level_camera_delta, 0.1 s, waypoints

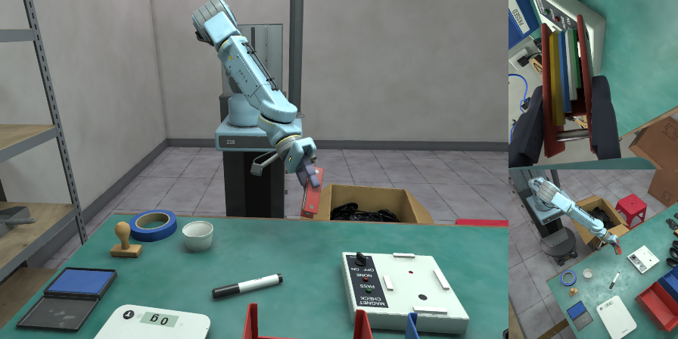R 112 328 695, 33 68 -65, -14 72 68, 35. Base. Camera 459, -1 37 93, 100 2 0

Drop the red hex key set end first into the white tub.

R386499505531525468466 B500500500
